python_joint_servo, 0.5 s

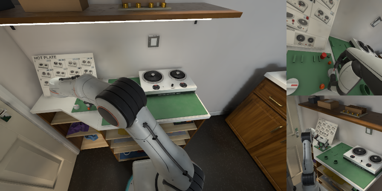R joints -51 34 81 -64 83 81, 568 417 31, 0 0 -100, 79 -62 0, 13, tips 24 41 155, 25 90 157, 9 62 94, -14 58 84, -30 58 77. Torso joints 443. Base. Head -7 46. Camera 21 149 631, 69 -8 -72, -12 -99 0
arm.servo_j([-0.890, 0.586, 1.411, -1.110, 1.449, 1.409])
arm.gripper.move(0.013)
arm.move_thumb(0.024, 0.041, 0.155)
arm.move_index(0.025, 0.090, 0.157)
arm.move_middle(0.009, 0.062, 0.094)
arm.move_ring(-0.014, 0.058, 0.084)
arm.move_little(-0.030, 0.058, 0.077)
torso.move(0.443)
base.move(0.000, 0.000, 0.000)
head.move(-0.120, 0.800)

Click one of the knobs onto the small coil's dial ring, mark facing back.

arm.servo_j([-0.844, 0.462, 1.497, -1.103, 1.424, 1.329])
arm.gripper.move(0.000)
arm.move_thumb(0.025, 0.053, 0.150)
arm.move_index(0.027, 0.079, 0.152)
arm.move_middle(0.009, 0.063, 0.089)
arm.move_ring(-0.014, 0.060, 0.079)
arm.move_little(-0.030, 0.059, 0.072)
